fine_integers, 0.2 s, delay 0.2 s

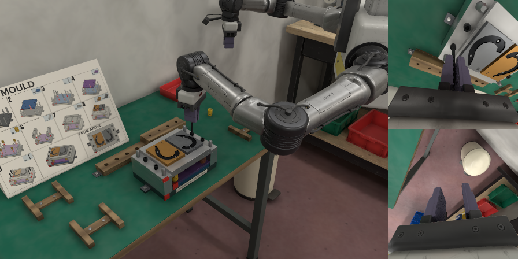R 521 -217 187, 0 0 -100, 27 -96 0, 31. L 547 343 153, 2 0 -100, 20 98 0, 6. Base. Camera 321 1276 754, 19 -81 -56, -97 -23 1
52136,-21707,18725,-31117,-4204,17,3074,54748,34289,15258,3170,31035,0,565,0,0,0

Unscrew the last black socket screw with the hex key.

52134,-21711,18728,-31117,-4203,17,3074,54851,34305,15258,-2387,31123,37,10,-8,-1,3
